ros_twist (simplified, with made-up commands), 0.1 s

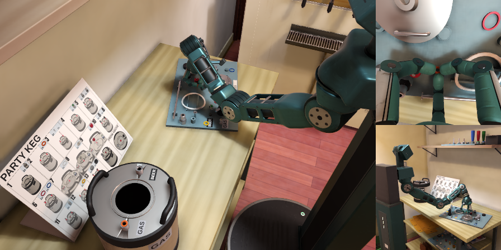R 484 -353 831, 0 1 -100, 28 96 1, 9, tips 0 -14 136, 10 6 137, -11 6 137. Base. Camera 321 665 1705, 14 -67 -73, -98 -20 0

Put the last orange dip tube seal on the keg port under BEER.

twist: {linear: {x: -0.001, y: 0.001, z: 0.117}, angular: {x: 0.00, y: 0.00, z: 0.00}}
gripper: {position: 0.000}
thumb: {thumb_x: 0.000, thumb_y: 0.000, thumb_z: 0.000}
index: {index_x: 0.000, index_y: 0.000, index_z: 0.000}
middle: {middle_x: 0.000, middle_y: 0.000, middle_z: 0.000}
cmd_vel: {linear: {x: 0.000, y: 0.000}, angular: {z: 0.00}}
